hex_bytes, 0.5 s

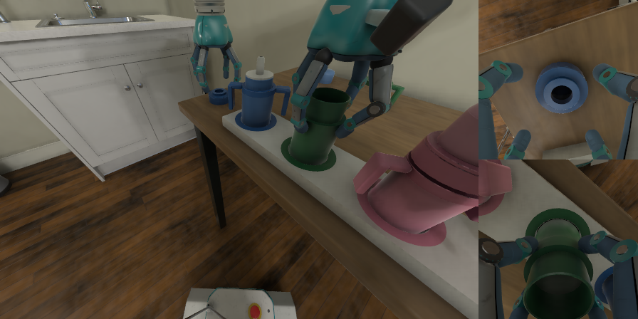R 113 116 197, 0 100 -1, -51 1 86, 54, tips 0 -33 123, 33 0 123, 0 34 123, -34 0 123. L -57 147 433, 0 100 0, 41 0 91, 86, tips 0 50 123, 50 0 123, 0 -50 123, -50 0 123. Base. Camera 1001, 0 71 71, 100 0 0

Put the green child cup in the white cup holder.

7FF7FC873800800800B038007D881683F80081D80083F81D7C68008197FC8068158008008005368007D88007D780080080082780181C800800800800800
